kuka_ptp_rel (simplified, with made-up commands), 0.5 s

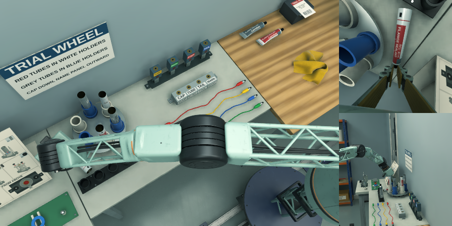R joints -57 83 35 151 -48 53, 781 920 919, 45 4 -89, -31 94 -12, 13. Torso joints 333. Base. Camera 263 751 2099, 31 -24 -92, -53 -85 4

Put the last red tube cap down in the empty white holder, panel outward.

PTP_REL {A1 -0.17, A2 0.91, A3 -2.32, A4 0.27, A5 -1.94, A6 0.70}
GRIP(9.7)
